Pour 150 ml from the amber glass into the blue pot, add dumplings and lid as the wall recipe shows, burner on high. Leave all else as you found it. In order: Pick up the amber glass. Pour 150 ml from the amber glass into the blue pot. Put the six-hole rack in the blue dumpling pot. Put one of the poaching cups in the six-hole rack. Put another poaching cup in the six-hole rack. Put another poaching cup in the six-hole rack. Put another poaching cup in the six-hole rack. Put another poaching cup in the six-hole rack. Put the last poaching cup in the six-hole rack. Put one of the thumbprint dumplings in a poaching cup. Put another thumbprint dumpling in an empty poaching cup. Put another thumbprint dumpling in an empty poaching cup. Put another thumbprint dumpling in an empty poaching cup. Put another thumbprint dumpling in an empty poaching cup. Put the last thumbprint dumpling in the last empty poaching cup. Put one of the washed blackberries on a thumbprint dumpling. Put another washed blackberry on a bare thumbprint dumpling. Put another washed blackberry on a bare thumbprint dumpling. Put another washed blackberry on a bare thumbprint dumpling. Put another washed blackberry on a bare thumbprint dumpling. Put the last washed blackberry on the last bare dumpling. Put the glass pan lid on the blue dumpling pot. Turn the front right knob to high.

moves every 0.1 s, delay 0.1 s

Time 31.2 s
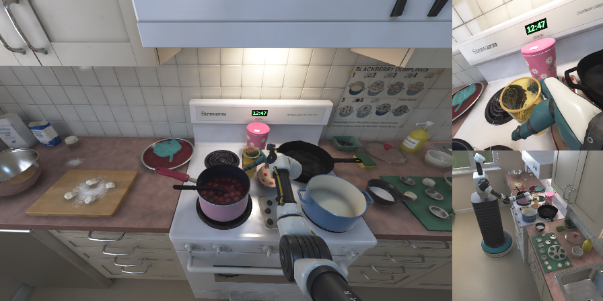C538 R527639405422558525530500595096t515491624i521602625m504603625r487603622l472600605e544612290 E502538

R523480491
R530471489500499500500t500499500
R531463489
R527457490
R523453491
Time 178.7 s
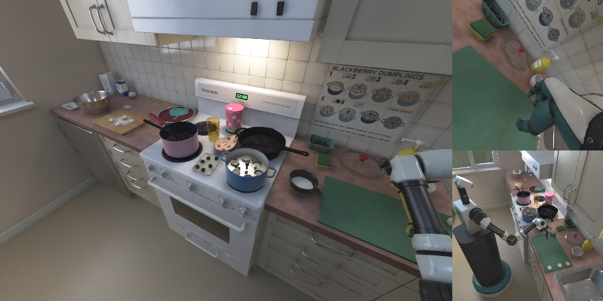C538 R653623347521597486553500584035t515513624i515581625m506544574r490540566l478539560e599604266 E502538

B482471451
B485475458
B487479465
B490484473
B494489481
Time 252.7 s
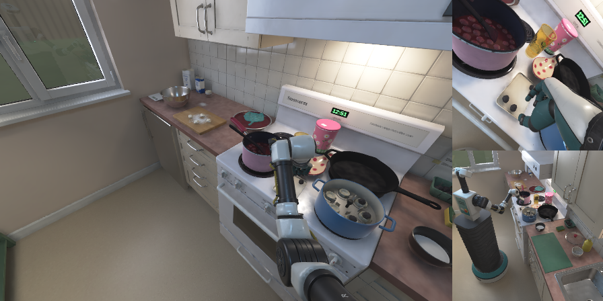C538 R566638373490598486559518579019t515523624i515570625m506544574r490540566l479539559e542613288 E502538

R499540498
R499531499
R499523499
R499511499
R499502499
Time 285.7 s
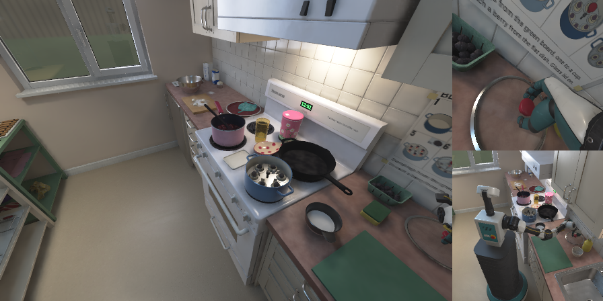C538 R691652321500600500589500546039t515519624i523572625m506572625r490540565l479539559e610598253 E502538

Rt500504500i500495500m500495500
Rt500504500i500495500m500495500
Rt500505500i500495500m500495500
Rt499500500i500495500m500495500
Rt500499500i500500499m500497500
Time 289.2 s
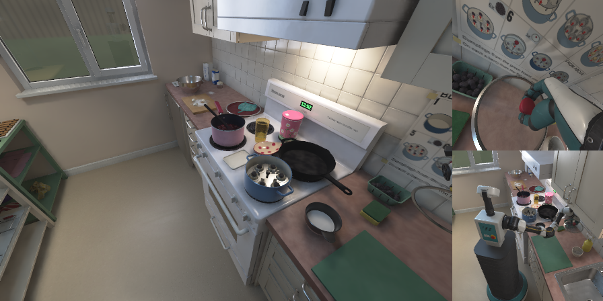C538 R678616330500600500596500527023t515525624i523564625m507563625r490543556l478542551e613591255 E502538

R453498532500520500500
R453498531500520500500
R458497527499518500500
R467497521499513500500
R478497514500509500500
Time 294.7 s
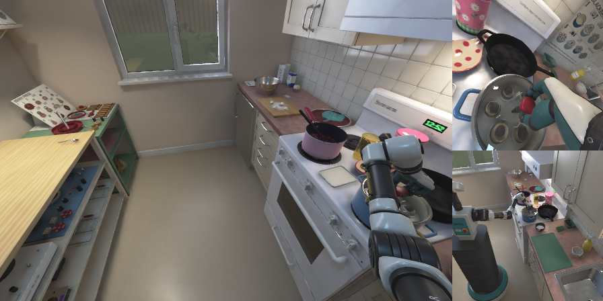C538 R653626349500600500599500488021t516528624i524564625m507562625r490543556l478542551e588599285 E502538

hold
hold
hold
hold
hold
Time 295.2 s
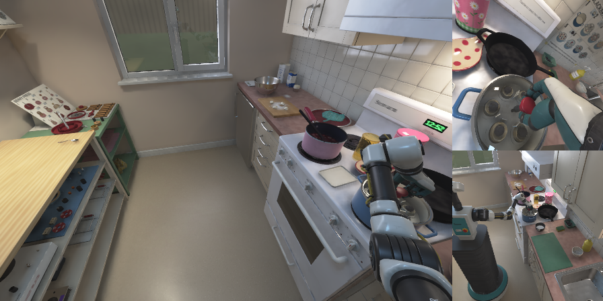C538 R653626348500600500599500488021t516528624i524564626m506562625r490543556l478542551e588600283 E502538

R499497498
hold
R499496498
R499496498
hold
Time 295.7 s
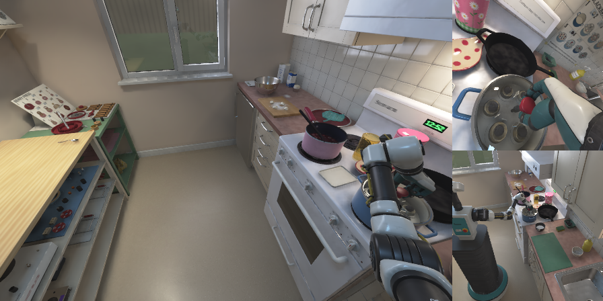C538 R653626348500600500599500488021t516528624i524564625m506562625r490543556l478542551e588600283 E502538

hold
R499496496
R499495495
R499496495
Rt499509498i498494498
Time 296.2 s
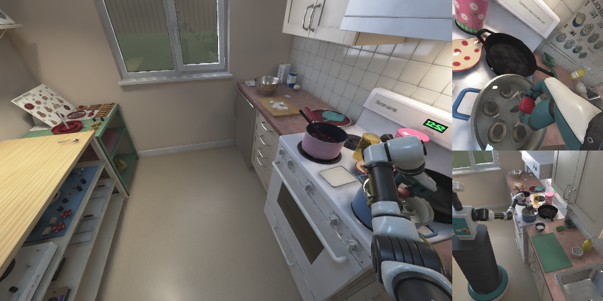C538 R653625347500600500599500488021t517528624i524564625m507562625r490543556l478542551e588600282 E502538

hold
hold
R499497495
R499497494
R499498493
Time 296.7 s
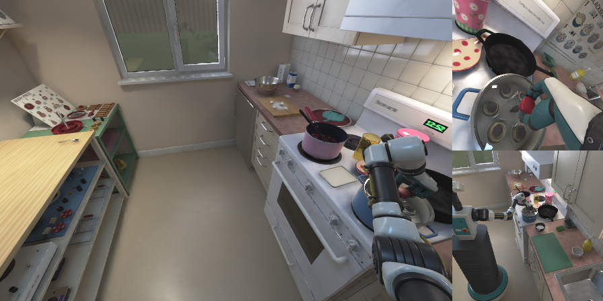C539 R653625347500600500599500488020t517528624i524563625m507562625r490543556l478542551e589600282 E502538

R499499492
Rt497509498i499495499m500497499
hold
hold
R499500494
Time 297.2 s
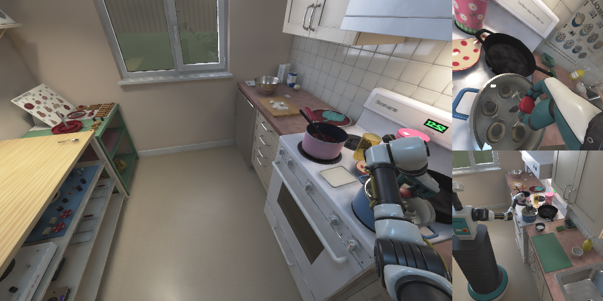C539 R653625346500600501599500488020t517528624i524564625m507561625r490543556l478542551e590601280 E502538

R499501493499501500500
R499501492
R498501492
hold
Rt496508498m500498500
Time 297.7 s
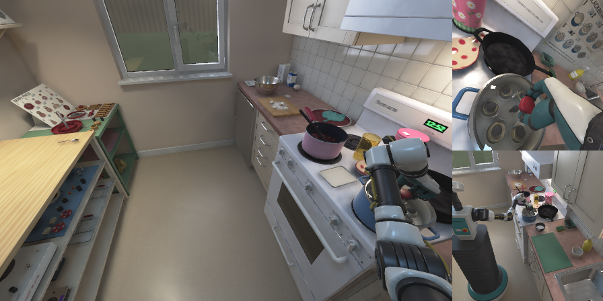C539 R653625345500600500599500488020t517528624i524564625m507561624r490543556l478542551e590601280 E502538

hold
hold
R498497498500500500500
hold
hold
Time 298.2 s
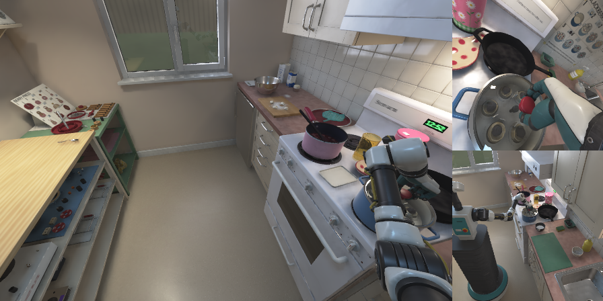C539 R653625345501600500599499488020t515528624i524564625m507561625r490543556l478542551e590601280 E502538

hold
R498497499500500500500
hold
hold
R499497498
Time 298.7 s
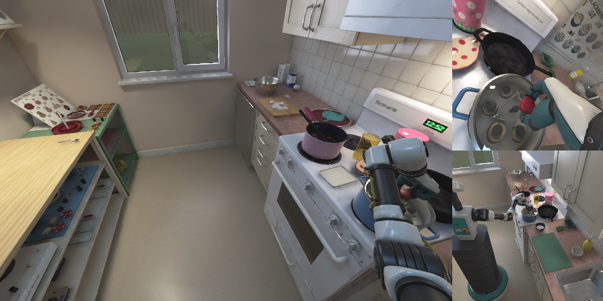C538 R653625345501600500599499488020t514528624i524564625m507561625r490543556l478542551e589601280 E502538

hold
Rt500508498m500498498
R498497499
hold
hold
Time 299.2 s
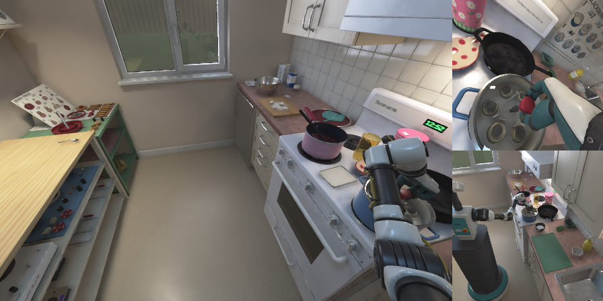C538 R653625345501600500599499488020t514528624i524564625m507561625r490543556l478542551e589601281 E502538

hold
Rt500506499i499496499m500498500
Rt500502500i500499500m500499500
Rt500499500i500501500m500501500
R499497498t500497500i500503500m500504500
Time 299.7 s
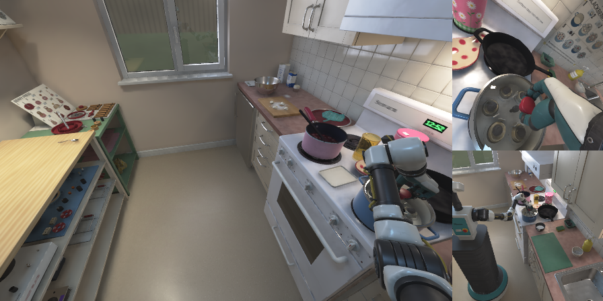C538 R653625345501600500599499488021t514527624i524565625m507562625r490543556l478542551e589601281 E502538

Rt500495500i500506500m500507500
R499497498t500491500i499509500m500512500r500499502l500499504
Rt501492500i499508500m500512500r500498506l500499503
Rt501496500i499504500m500506500r500498504l501498506
Rt501501500i500500499m500501500r500498506l501499504
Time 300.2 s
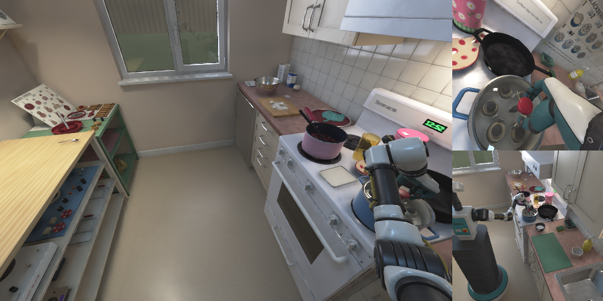C538 R653625345501600500599499488044t515517624i523575626m507576625r490541559l478540554e590601281 E502538

Ri500499500m500498500r500499505l500500503
Rt500494500i500507500m500506500l500500502
R499499497r500500502
R498500496500501501500
R498498496r500500501
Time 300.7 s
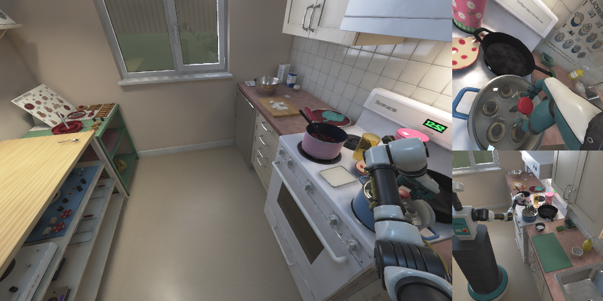C538 R653625345500600500599500488053t515513624i523581625m507581625r490540565l478539559e590601281 E502538

R499494498
R499487499
R499479499
R499472499
R499470499
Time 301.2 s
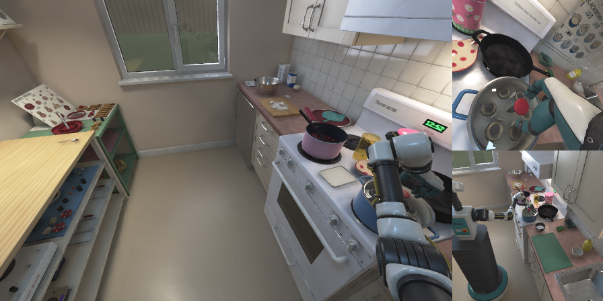C538 R653620345500600500599500487056t515512624i523582625m507582625r490540566l478539559e590600281 E502538

R499479499
hold
hold
hold
hold
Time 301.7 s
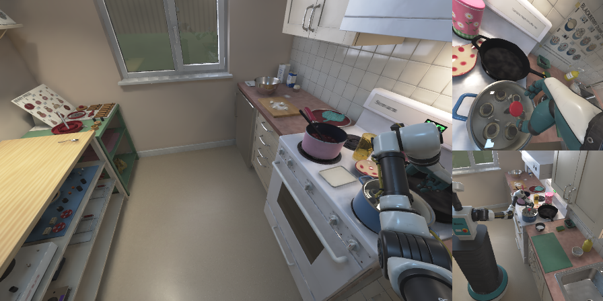C538 R653614345500600500599500487056t515512624i523582625m507582625r490540566l478539559e591597283 E502538

hold
hold
hold
hold
Rt500497501i499504501m499494498
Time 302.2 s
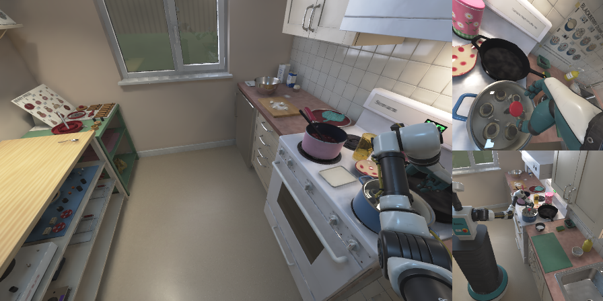C538 R653614345500600500599500487056t515512624i523582625m507582625r490540566l478539559e591597283 E502538

Rt500490501i497512501m498479488
Rt500482500i494516500m499467470
Rt500481498i494516498m500470458
Rt500487498i495512497m502484468
Rm501495484
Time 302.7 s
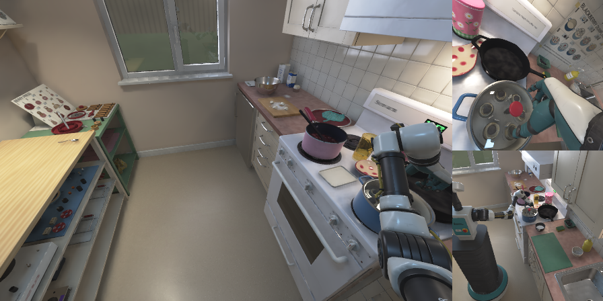C538 R653614345500600500599500487066t515492624i517601625m506545587r490540566l478539559e591597283 E502538

Rm500499493
Rm500500495
hold
hold
R490499495497494497500t500503501i500494502
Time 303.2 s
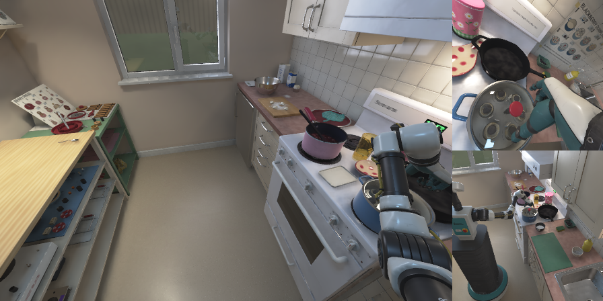C538 R653614345500600500599500487072t515488623i515606624m506543575r490540566l478539559e591597283 E502538

R481501492495487495500t500511501i500482502
R471503488493481492500t500511501
R466503485492478491500t500512500i500489500
R463504484491476491500t500511500i500491500
R464503485491476491500t500512500i500489500
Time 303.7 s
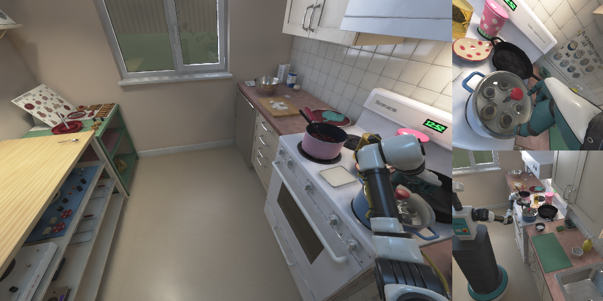C538 R642616339513599491598488516048t515502624i515587626m506543575r490540566l478539559e589608274 E502538

R465504486491475490500t500512500i500490500
R465505486491475490500t500511500i500489500
R466508485491476491500t500510500i500494500
R467511485491475491500t500499500
R470514486491475491500t500503499i500493498m500500499r500500499
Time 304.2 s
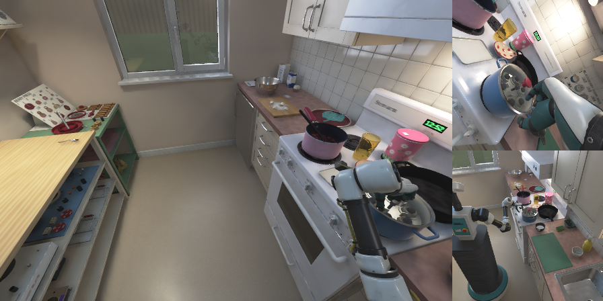C538 R627618333533593486581479555025t515518625i515572626m506543574r490540566l478539559e583622260 E502538

R472518487491475490500t500504500i499498500m500501500r499500500
R475523488491476490500t500503500i500497500r499500500
R477529489491476491500t501507499i501494499m500500498r500500498l501500499
R481536490491476491500t500502500i500501500m500500501r501500500l501500501
R485541491491476491500m500500501
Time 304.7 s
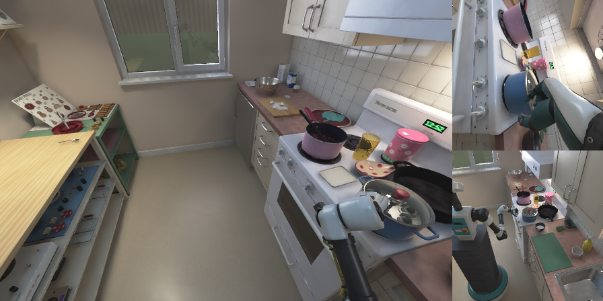C538 R613631326556582492541481589016t515524624i516566625m506544573r490540565l479539559e575631241 E502538

R489548492491475490500m500500501
R493553494491475490500t500499500
R495558495491475491500
R496556496492477492500
R497547496494481493500
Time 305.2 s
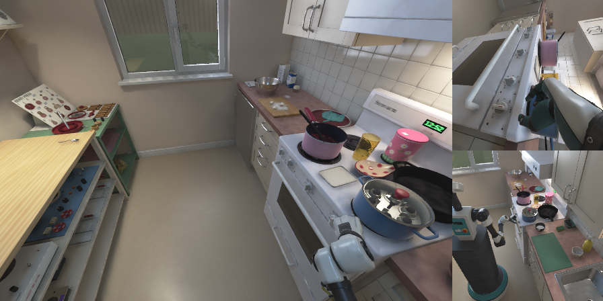C538 R610657324570571508495494600019t515523624i515570626m506543574r491540566l479539560e571633220 E502538

R498536497495485495500
R499520499497491497500
hold
hold
hold
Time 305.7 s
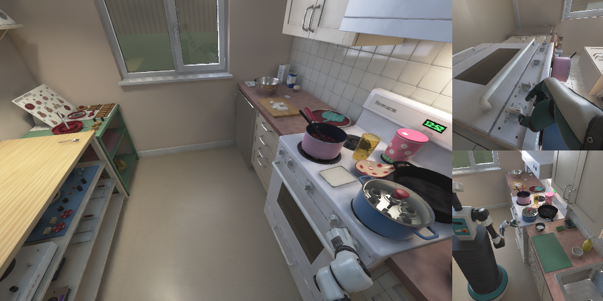C538 R609670323573567516477501597019t515523624i515570626m506543574r491540566l479539560e571632214 E502538

hold
hold
R499499501
R500499503
hold
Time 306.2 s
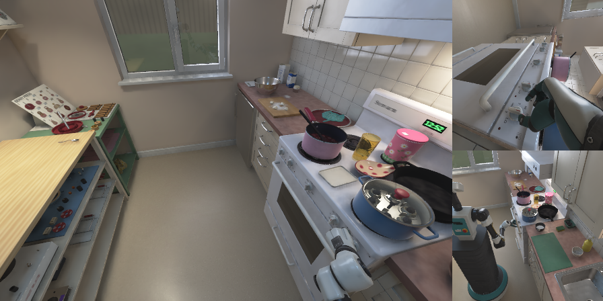C538 R609670323573567516477501597019t515523624i515570626m506543574r491540566l479539560e571632214 E502538

hold
hold
R506506502
R513513504
R518517505
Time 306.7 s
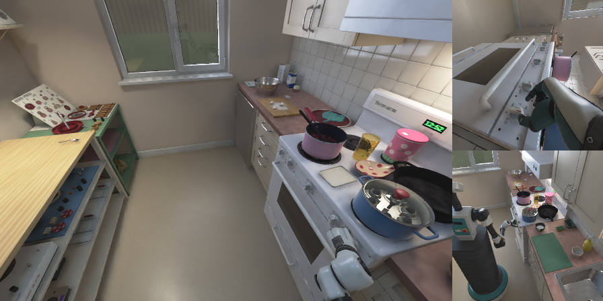C538 R611672324573567516478501597019t515523624i515570626m506543574r491540566l479539560e572632215 E502538

R518516506
R516514505
R512511503
R507506502501500500500
hold
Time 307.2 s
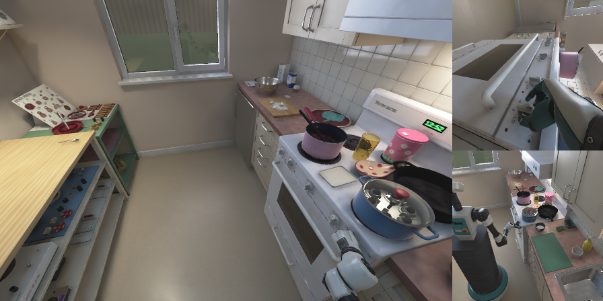C538 R620680326573567516478500597019t515523624i515570626m506543574r491540566l479539560e575631219 E502538

hold
Rt500505500i500494500
hold
Ri500494500
Rt500504500i500494500
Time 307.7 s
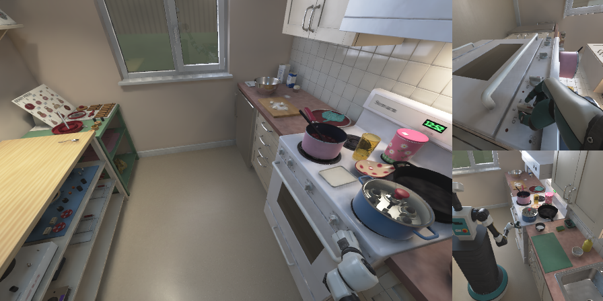C538 R620680326573567517478500597013t515527624i515565626m506543574r491540566l479539560e576631219 E502538

Rt500504500i501494500
Rt500504500i501494500
Rt500504500i501494500
Rt500504500i501494500
Rt500504500i500499499
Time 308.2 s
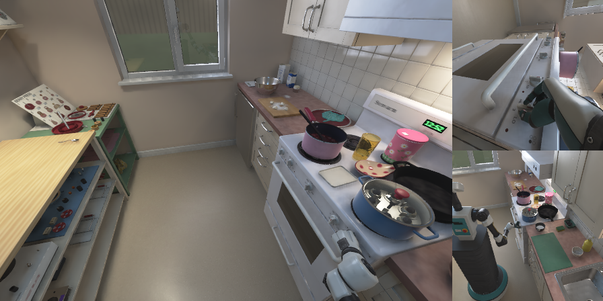C538 R620680326573567517478500597003t515532624i516558626m506543574r491540566l479539560e576631219 E502538

Rt500504500
Rt500502499i501493498
Rt501507497i502486496m500500498r499501498l500500498
Rt501513496i503481494m500500497r500500497
Rt501514495i503481493m500500497r500500497l500500497
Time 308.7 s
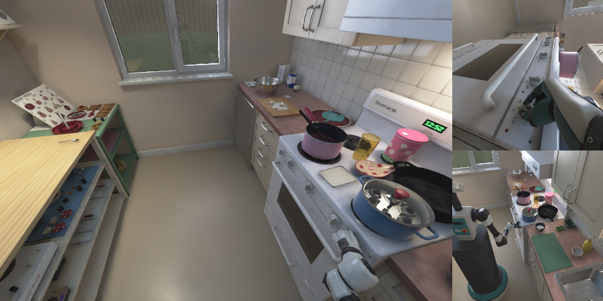C538 R620680326572567517478500597000t515535624i516556626m506543573r490540565l479539559e576631219 E502538

Rt501515495m500500497r500500497
Rm500500497r500500497l501501498
Rm500500497r500500497l501501498
Rm500500497r500500497l501501498
Rm500500497l500500498
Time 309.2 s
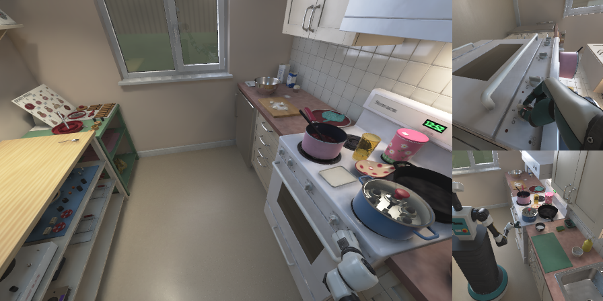C538 R620680326572567517478500597000t515535624i517555626m506544568r490540560l479540555e576631219 E502538

Rm500500497r500501497l500500498
R499499500496500499500
R499499500490500498500m500501497l500501498
R499499501483500496500
R499499502476500495500r499501499
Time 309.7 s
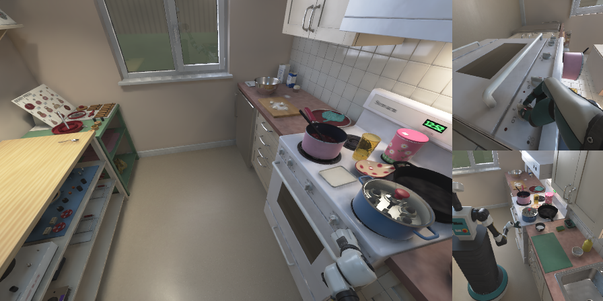C538 R620680326574567511478509597000t515535624i517556626m506544564r491541557l479541552e575631221 E502538

R499500502473500494500
R499500502472500494500
R499500502472501493500r500502499l500501499
R499500502472501493500
R499500502474500494500
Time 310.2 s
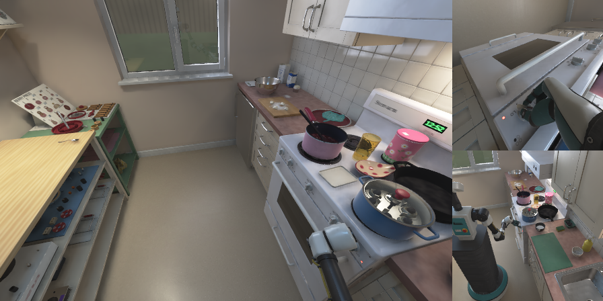C538 R620681326580558484481550584000t515535624i517556626m506545563r490542556l478542551e568634239 E502538

R499499501479500496500
R499499500487500497500
hold
hold
hold
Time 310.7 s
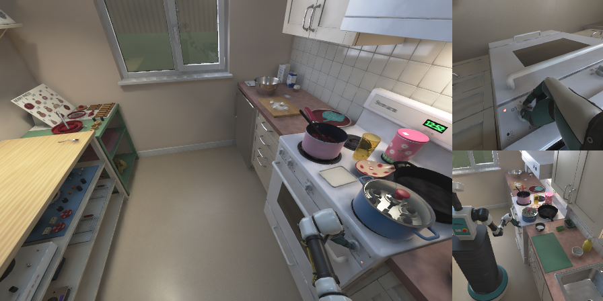C538 R620681326583545468485575565000t515535624i517556626m506545563r490543555l478542551e563632254 E502538

R499497499t501507498i501491497
R498497499t500499500i500499500
R498497499t500498500i500502500
R498497499500500500500t500496500i500503500
R496497499t500490500i499512499m500500502r500499502l500499501
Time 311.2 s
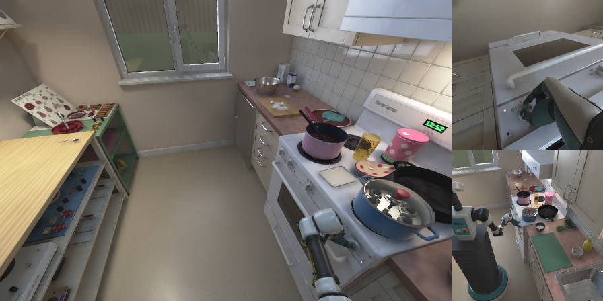C538 R619681326583545468485575565003t515534624i516559627m506545563r490543555l478542551e562632254 E502538

R493497499t500499500i499503499m500498503l500500503
R482493502t500490501i499511499m500499507r500498506l501498505
R471487506t500486500i499515499m500500505r500499504l501497504
R460480512m500500503l501498504
R455476515t500492500i500508500m500500505r500498503l500500503
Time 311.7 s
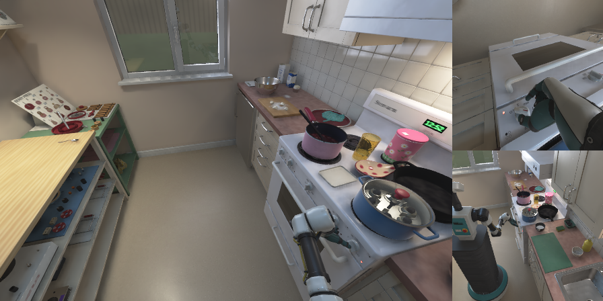C538 R611677328583545468485575565026t515519624i515575625m507544569r490541561l479539556e558633254 E502538

R459477515i500502500r500498504
R469482511l500500502
R484490505r500500502
hold
Rr500501501
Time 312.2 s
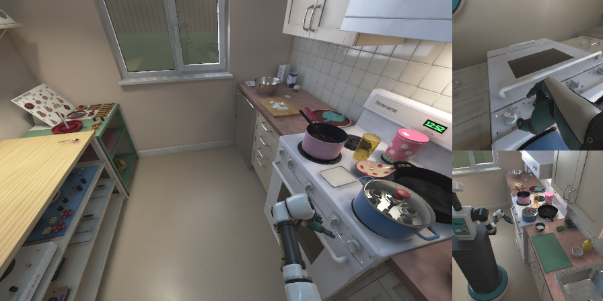C538 R596669334583545468485575565033t515514625i515580625m507543574r490539565l478539559e546632260 E502538

hold
hold
R498498500
hold
R498498499
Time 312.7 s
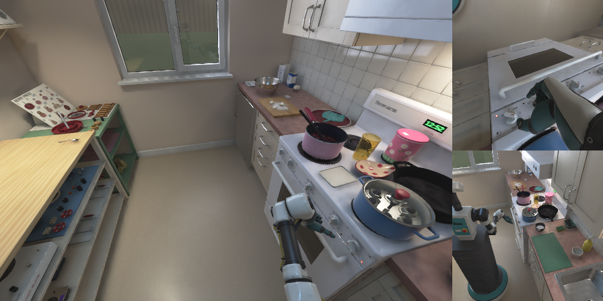C538 R596669334583545468485575565033t515514625i515580625m507543574r490540566l478539559e545632260 E502538

hold
hold
hold
hold
hold
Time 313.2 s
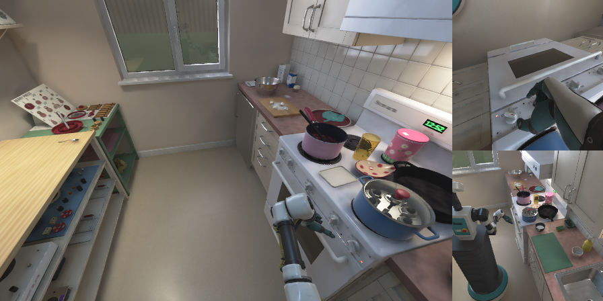C538 R596669334583545468485575565033t515514625i515580625m507543574r490540566l478539559e545632260 E502538

hold
hold
hold
hold
hold
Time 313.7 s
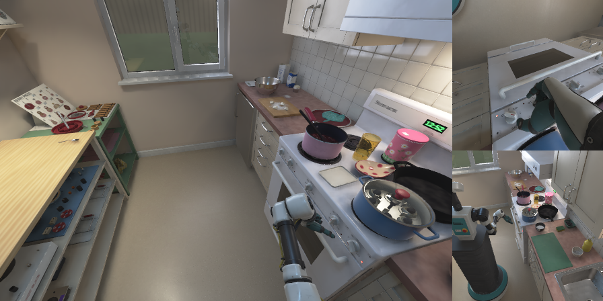C538 R596669334583545468485575565033t515514625i515580625m507543574r490540566l478539559e545632260 E502538

hold
hold
hold
hold
hold
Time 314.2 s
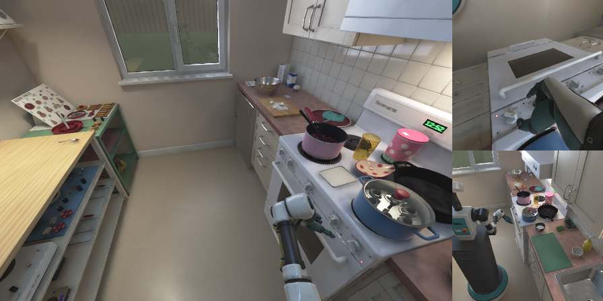C538 R596669334583545468485575565033t515514625i515580625m507543574r490540566l478539559e545632260 E502538

done
